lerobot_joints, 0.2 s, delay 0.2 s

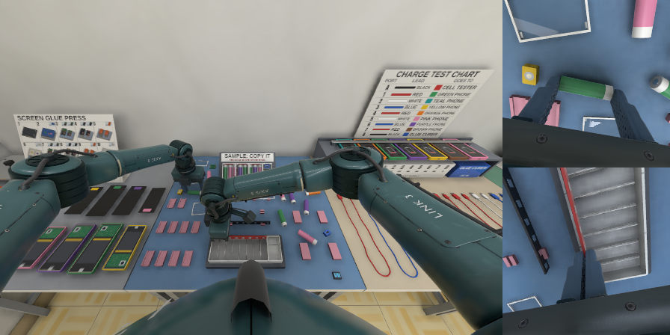R joints 79 -2 -106 85 -100 75 0, 374 82 47, 0 -2 -100, -100 0 0, 2. L joints 79 28 -104 57 -88 68 -154, 580 239 25, 1 0 -100, -7 -100 0, 64. Torso joints 429. Base. Head 0 41. Camera 113 0 565, 75 0 -66, 0 -100 0
{"right_j1.pos": 79.4, "right_j2.pos": -1.7, "right_j3.pos": -105.9, "right_j4.pos": 85.2, "right_j5.pos": -99.7, "right_j6.pos": 75.1, "right_j7.pos": -0.1, "right_grip.pos": 2, "left_j1.pos": 78.8, "left_j2.pos": 28.2, "left_j3.pos": -104.4, "left_j4.pos": 56.8, "left_j5.pos": -87.9, "left_j6.pos": 67.6, "left_j7.pos": -154.3, "left_grip.pos": 59, "t1.pos": 429.1, "forward.pos": 0.0, "left.pos": 0.0, "turn_left.pos": 0.0, "pan.pos": 0.0, "tilt.pos": 41.3}

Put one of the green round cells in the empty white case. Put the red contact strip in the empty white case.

{"right_j1.pos": 79.1, "right_j2.pos": -1.8, "right_j3.pos": -106.0, "right_j4.pos": 84.9, "right_j5.pos": -99.9, "right_j6.pos": 74.8, "right_j7.pos": -0.4, "right_grip.pos": 15, "left_j1.pos": 78.8, "left_j2.pos": 28.2, "left_j3.pos": -104.4, "left_j4.pos": 56.8, "left_j5.pos": -87.9, "left_j6.pos": 67.6, "left_j7.pos": -154.3, "left_grip.pos": 56, "t1.pos": 428.9, "forward.pos": -0.2, "left.pos": -0.1, "turn_left.pos": 0.0, "pan.pos": -0.1, "tilt.pos": 41.2}
